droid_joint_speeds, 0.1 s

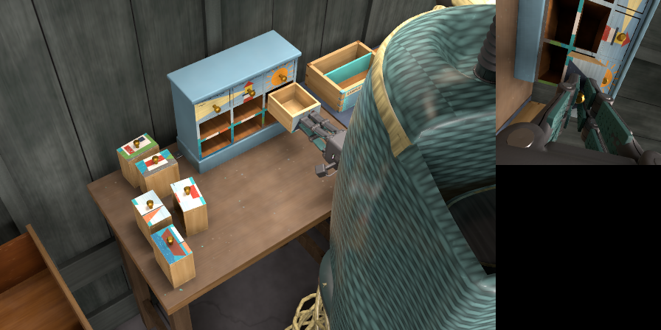R joints 80 13 35 132 -37 114 34, 498 46 952, 93 37 0, 0 -1 100, 9. Torso joints 788. Camera -401 429 1899, 64 -16 -75, -23 -97 0

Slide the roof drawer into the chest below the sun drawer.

[-0.06, 0.13, 0.15, -0.06, -0.05, -0.18, -0.10, 1.00, 0.001]
